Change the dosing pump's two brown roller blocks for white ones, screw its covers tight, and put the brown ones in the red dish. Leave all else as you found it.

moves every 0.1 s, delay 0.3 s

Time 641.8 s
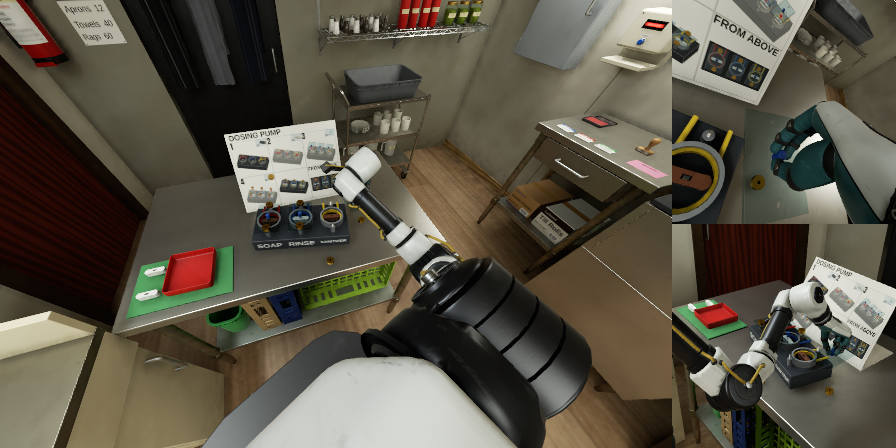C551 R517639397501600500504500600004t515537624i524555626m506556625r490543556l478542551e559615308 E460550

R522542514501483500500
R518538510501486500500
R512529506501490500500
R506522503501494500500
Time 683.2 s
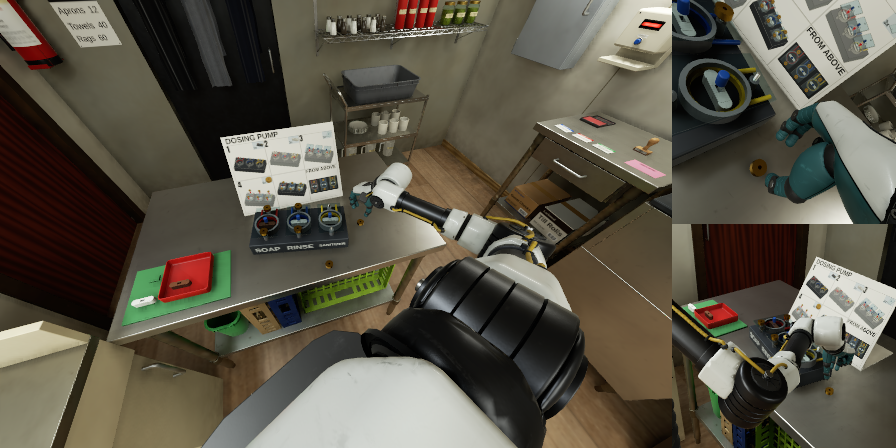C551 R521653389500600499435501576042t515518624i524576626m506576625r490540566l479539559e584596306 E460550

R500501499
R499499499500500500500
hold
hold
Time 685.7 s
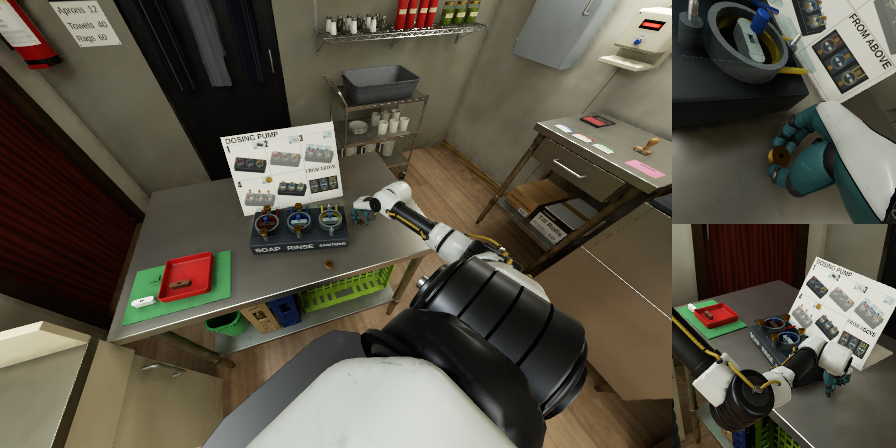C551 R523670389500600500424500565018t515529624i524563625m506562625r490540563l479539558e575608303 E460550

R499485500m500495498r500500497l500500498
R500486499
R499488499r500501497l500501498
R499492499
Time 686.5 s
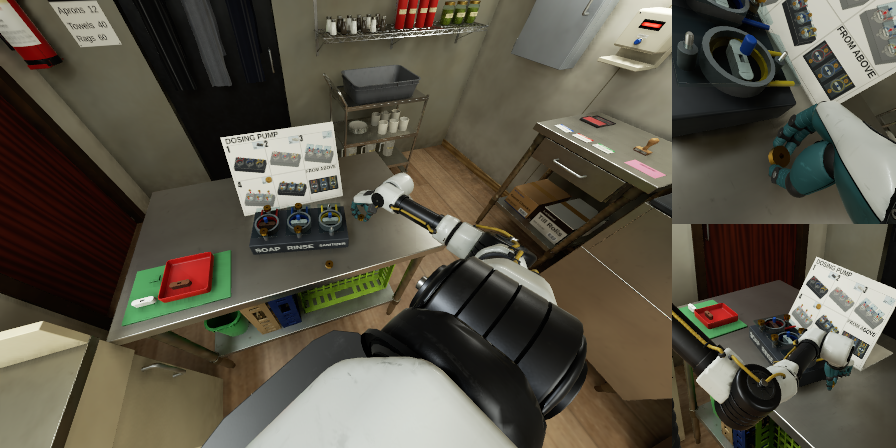C551 R523663389500600500424500565018t515529624i524563625m506562625r490541557l479540552e579602305 E460550

R496484499500490500500r500501499l500501499
R494469500500481500500
R491457501500472499500t501516496i499490497r500501499
R488452500500466499500t502518495i499489497m500494498
R480458501500464500500t502520494i498488497m500493497
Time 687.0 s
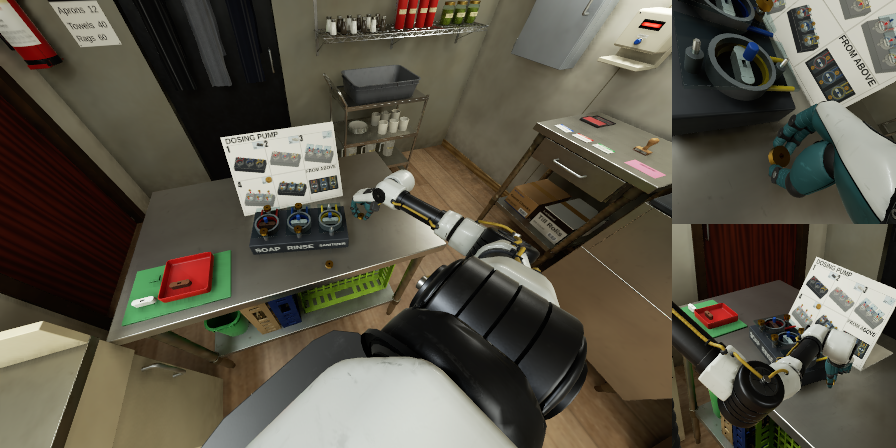C551 R522659389500600500418500558018t515529624i524563625m506562625r490542556l478542551e580600306 E460550

R472468502499465501500t503521493i498488496m500492497
R463480503499465501500
R455488504500465500500i498487496
R452496503500467499500
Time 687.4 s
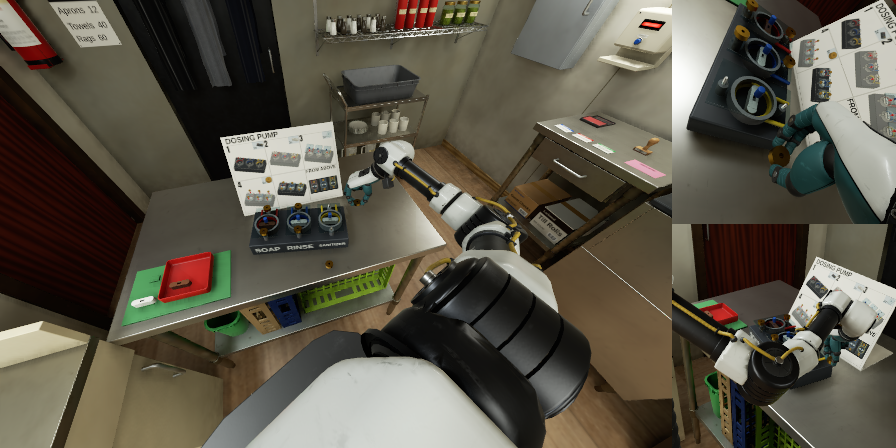C551 R516642390500600501401500515018t514530624i524563626m506562625r490543556l478542551e575594315 E460550

R456500502500471499500
R468503500499478499500
R482508499500488500500
R494511498500495500500t503517495i498488496m499493497
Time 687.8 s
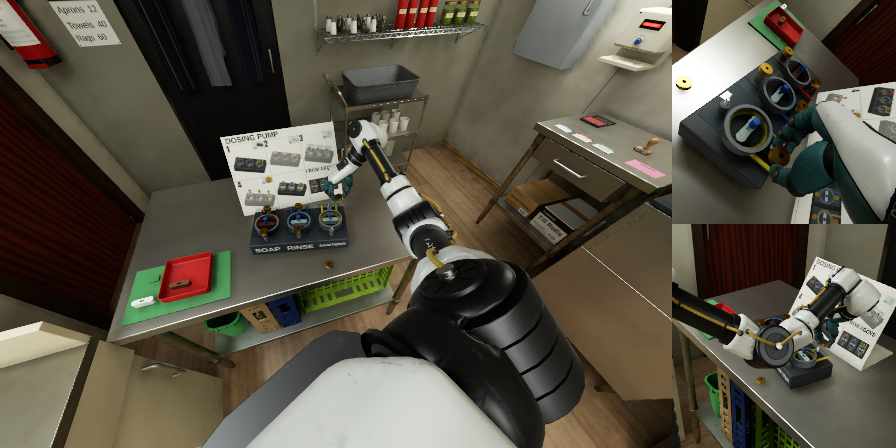C551 R499639392500600500405500468017t514530624i524563626m506562625r490543556l478542551e545601326 E460550

R500510498t503515495i498489496m500494497
R500506498t503514496i498490497m500495498
hold
Ri498491497
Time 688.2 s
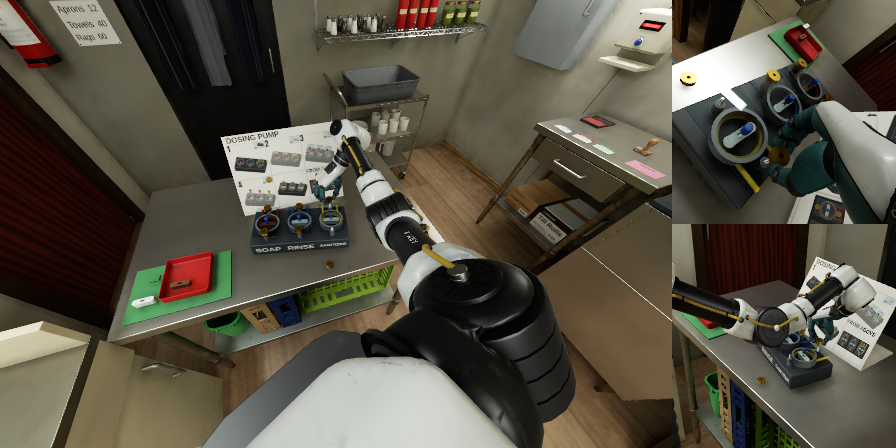C551 R493643393500600500412499453018t514530624i524563626m506562625r490543556l478542551e529598330 E460550

hold
hold
hold
hold
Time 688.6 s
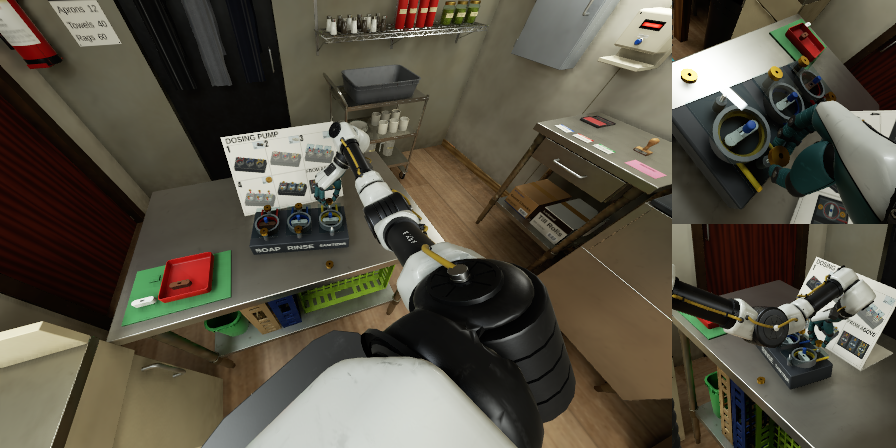C551 R492645393500600500412500453018t515529624i524563626m506562625r490543556l478542551e528598330 E460550

R501498498
hold
hold
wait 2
R499498498501501500500
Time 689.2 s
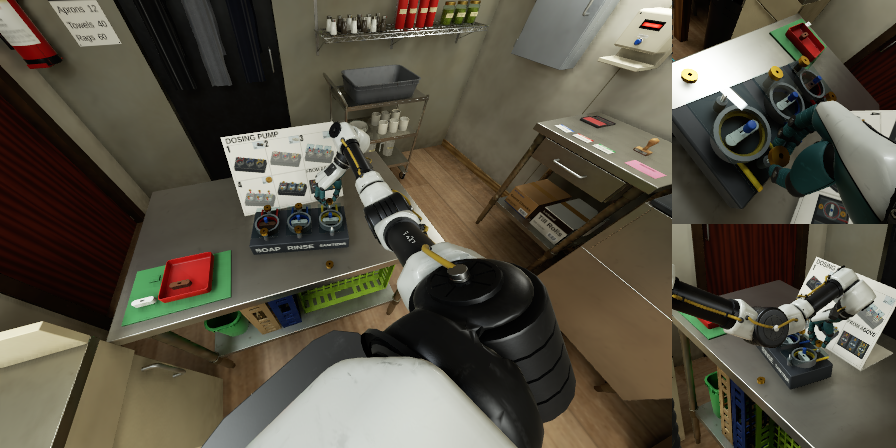C551 R493645393500600500411500453018t515529624i524563626m506562625r490543556l478542551e528598330 E460550

R499500498
R500503498
R500505498
R500504498
hold
R500499498
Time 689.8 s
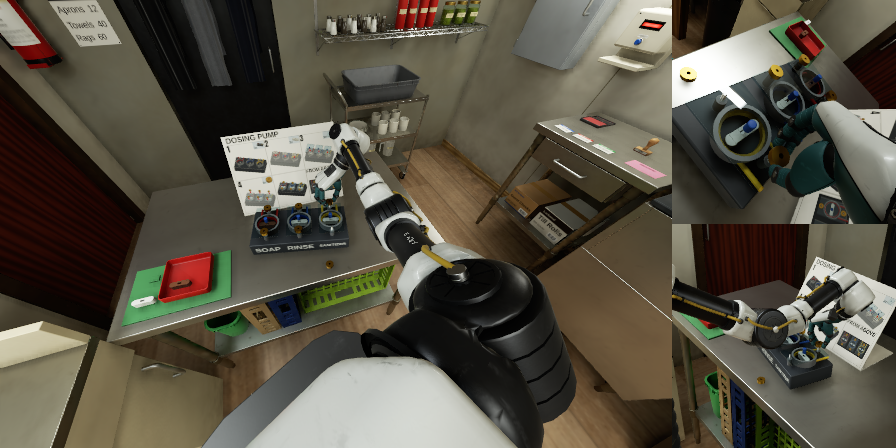C551 R493646393500600500411500454018t515529624i524563626m506562625r490543556l478542551e528599329 E460550

hold
hold
R500498499500516499500t503518494i498488496m499494497
R501498499500533499500t503519494m499493497
R501498498501542500500t503522493i498487495
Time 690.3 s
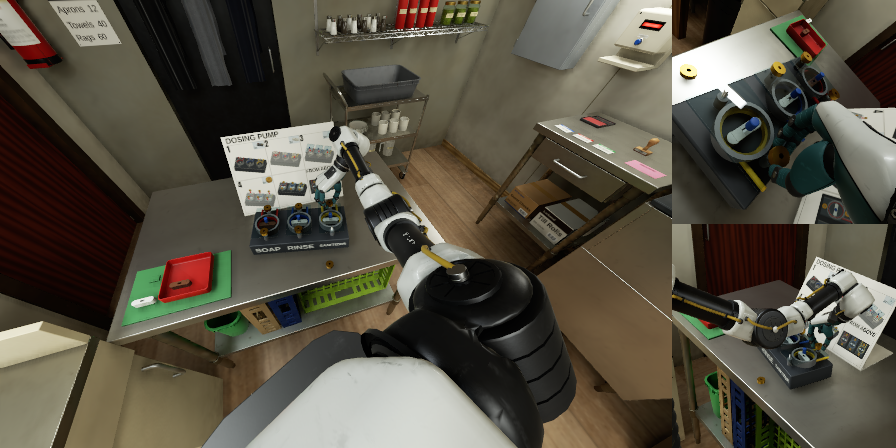C551 R492647393500600500411500454018t515529624i524563626m506562625r490543556l478542551e528599329 E460550

R501498498501546501500t503524492i498485495m500492497
R500498498501548501500t505527490i497484494m500490496
R499498498501549501500
R499498498500549500500
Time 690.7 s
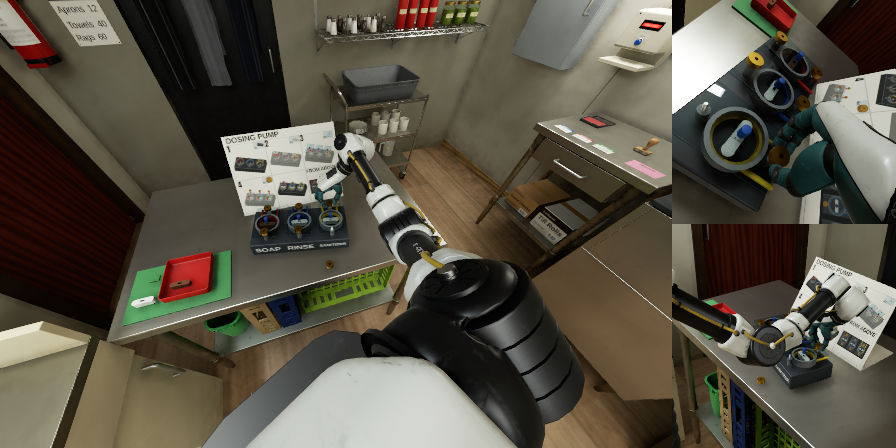C551 R493647393501600500401501489017t514530624i524563626m506562624r490543556l478542551e540607323 E460550

R499498498500550500500
R499498499501554500500
R499498499501556500500
R499498499501558500500
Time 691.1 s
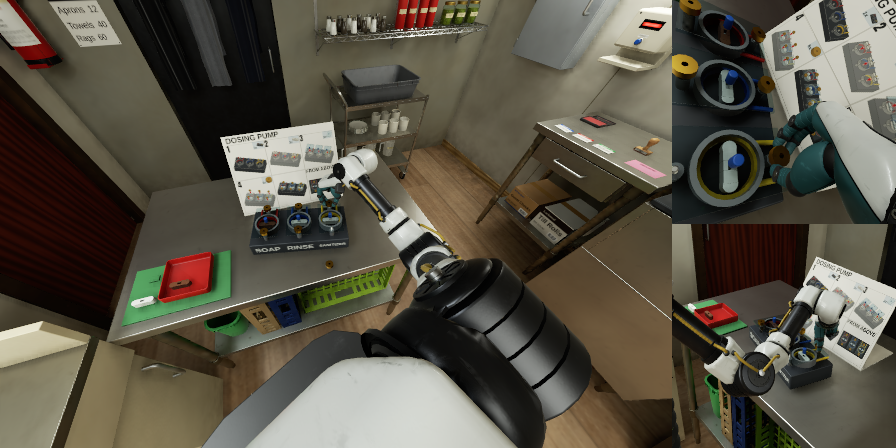C551 R492647393500600500416500554017t514530624i524563626m506562625r490543556l478542551e550615312 E460550

R499498499500559499500
R499498499500559499500
R499498499500559499500
R499498499500559499500
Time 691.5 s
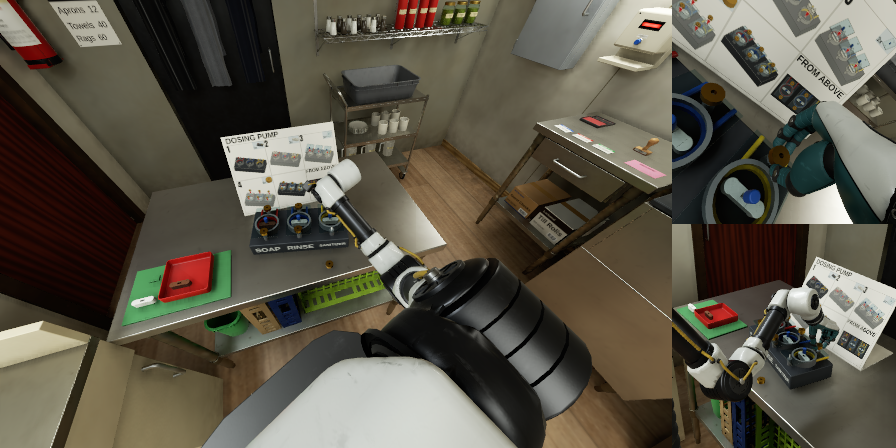C551 R493647393499600500479500598017t514530624i524563626m506561625r490543556l478542551e536625303 E460550

R499498499500559499500
R499498499500560499500
R499497499500557499500
R499497499500551499500
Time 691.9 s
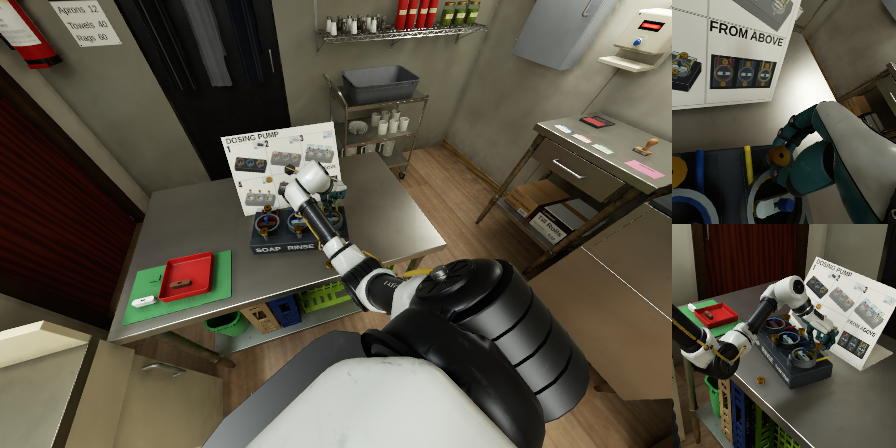C551 R493648393499600500558500581017t514530624i524563625m506561625r490543556l478542551e514623304 E460550

R499497500500546500500
R499497499500533500500
R500497499500517500500
hold
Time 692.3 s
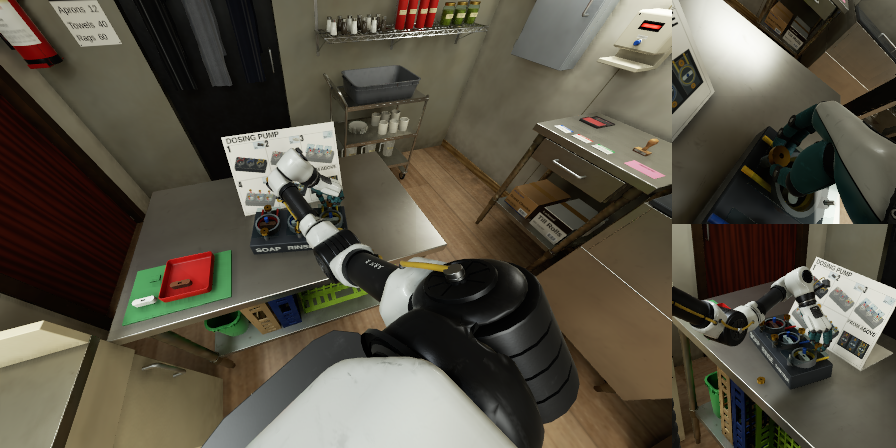C551 R493648393500600501599500515017t514530624i524563625m506562625r490543556l478542551e499609315 E460550

hold
Rt507525491
R500497499500499500500t503513496i499492497m500495498
R500497499500496500500t499500500i500501500m500501500
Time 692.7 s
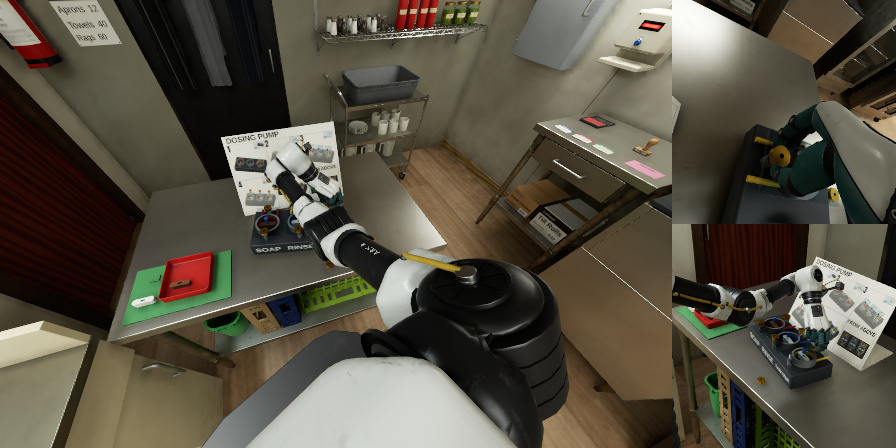C551 R493648393500600501599500485017t513530624i524563625m506562625r490543556l478542551e496599320 E460550

R500497499500482500500t500498500i500502500m500503500
R500497499500466500500t500496500i500504500m500504500
R500498498500454500500t501494500i500507500m500507500r500499502l500499502
R500498498500447499500m500507500r500499503l500499503
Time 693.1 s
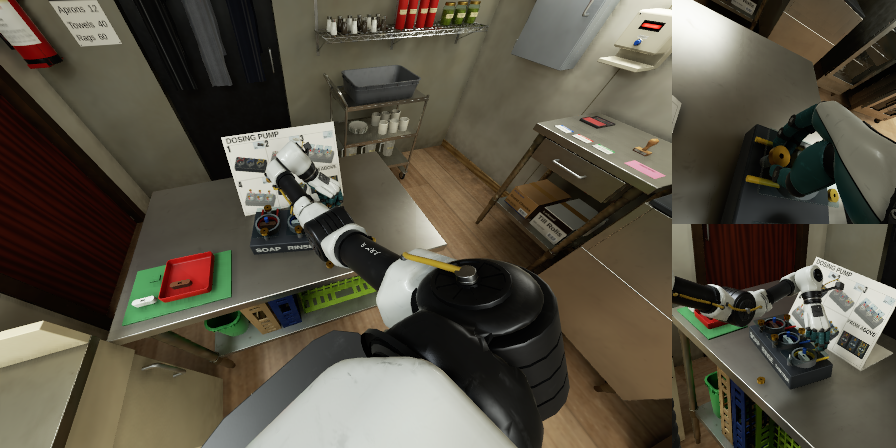C551 R493648393500600501599500487018t514529624i524563625m506562625r490543556l478542551e496600320 E460550

R500498498500444499500t501497500i500503500r500498507l501498506
R500498498500442500500m500501500r500500505l501499503
R500498498500441500500t501500500r500499503
R500498499501442500500r500500502l500500502
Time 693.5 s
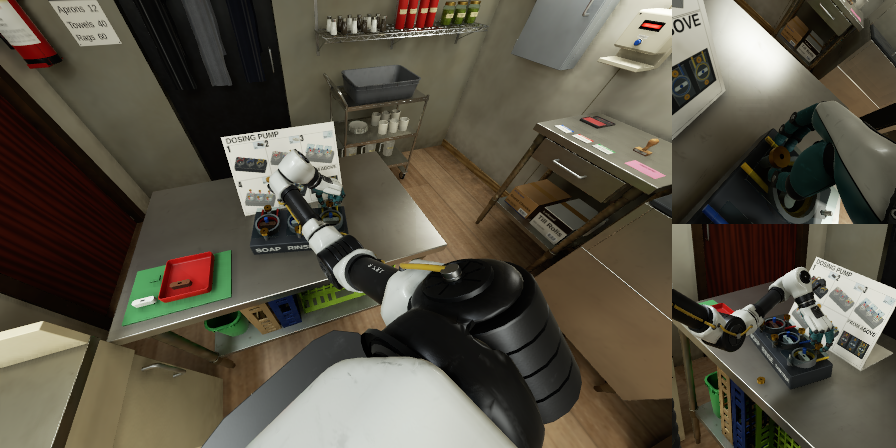C551 R493647393500600500589500545031t514524624i524570626m506569625r490542557l478541552e504616310 E460550

R500499499501442500500r500500502
R500499499500441500500r500500502
R500498499500442500500r500500502l500500502
R499498499499443501500
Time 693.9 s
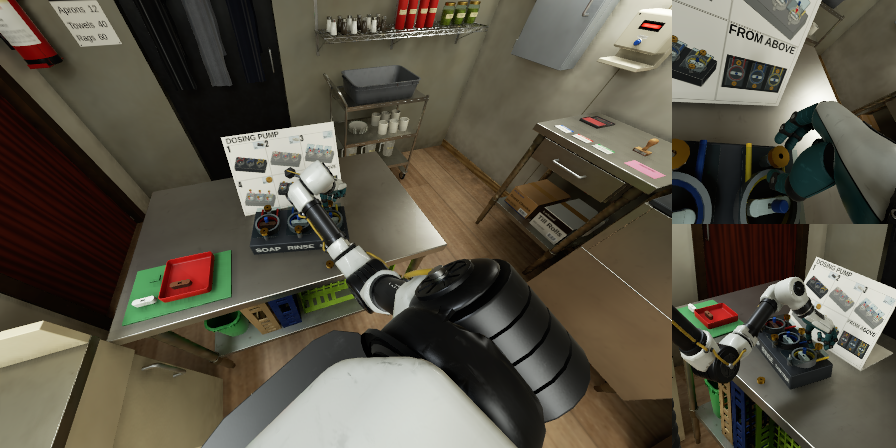C551 R493647393501600500527500596033t515523624i524570626m506571625r490541562l478540556e522626302 E460550

R499498498499444501500r500500502
R500497499499448501500l501499501
R500497500499451501500
R500498500499451501500
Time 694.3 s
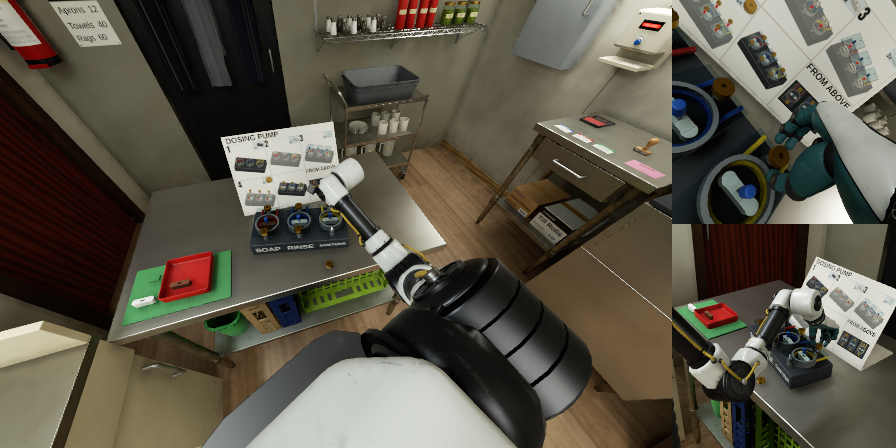C551 R492647393502600501447500585033t515523624i524570626m506571625r490541565l478540559e544622306 E460550

R500498500499451501500
R500498500499453500500
R499497499499455500500
R499497498499458500500
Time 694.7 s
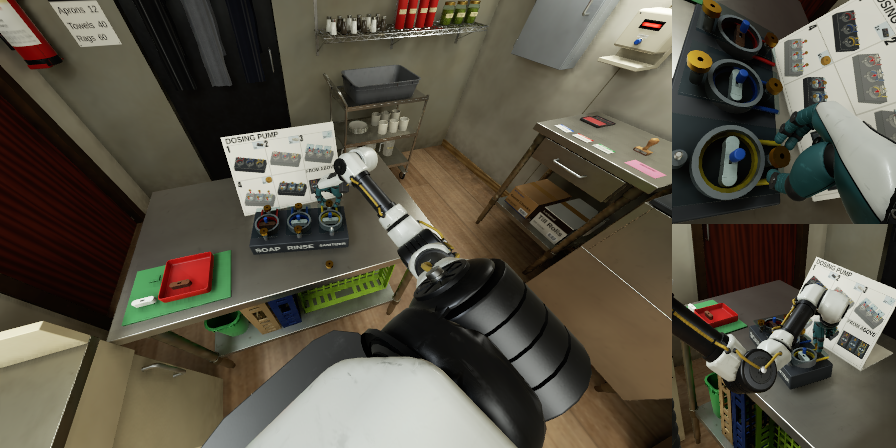C551 R492647393501600501404501528033t515523624i524570626m506570625r490541566l479539560e548612316 E460550

R499497497500470500500
R499497497500485500500
hold
R501497498
